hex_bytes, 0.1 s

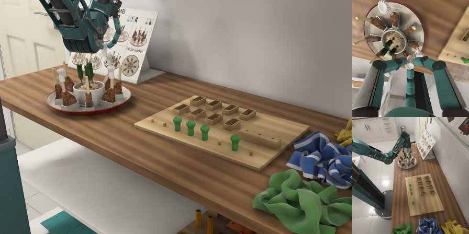R -240 333 1374, -4 100 -5, 57 -2 -82, 20, tips 0 -19 152, 15 9 152, -16 9 152. Base. Camera 1415, 0 40 92, 100 1 0

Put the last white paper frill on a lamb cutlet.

7796A57EC80D81F80EF81800800800800800800800800800800800800
